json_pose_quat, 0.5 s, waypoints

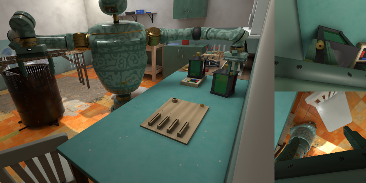R 404 -395 293, 0 0 -100, 0 -100 0, 110. L 373 646 169, 0 0 -100, -85 -53 0, 19. Base. Camera 1161 -57 477, -90 14 -41, 17 98 -6
{"right": {"position": [0.404, -0.395, 0.293], "rotation": [0.000, -1.000, 0.000, 0.001], "gripper": 0.110}, "left": {"position": [0.373, 0.646, 0.169], "rotation": [0.001, 0.875, -0.483, 0.001], "gripper": 0.019}, "base": [0.000, 0.000, 0.000]}

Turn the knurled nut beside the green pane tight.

{"right": {"position": [0.403, -0.395, 0.293]}, "left": {"rotation": [0.002, 0.699, -0.716, 0.000], "gripper": 0.034}}
